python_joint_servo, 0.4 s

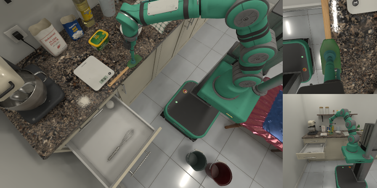R joints 62 26 8 78 -22 80 -89, 340 -528 366, 1 0 -100, 7 -100 0, 0. Torso joints 527. Camera 668 -186 1074, -27 -23 -94, -65 76 0
arm.servo_j([1.087, 0.445, 0.141, 1.370, -0.390, 1.401, -1.558])
arm.gripper.move(0.000)
torso.move(0.527)

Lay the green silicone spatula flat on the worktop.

arm.servo_j([1.255, 0.415, 0.151, 1.404, -0.398, 1.387, -1.716])
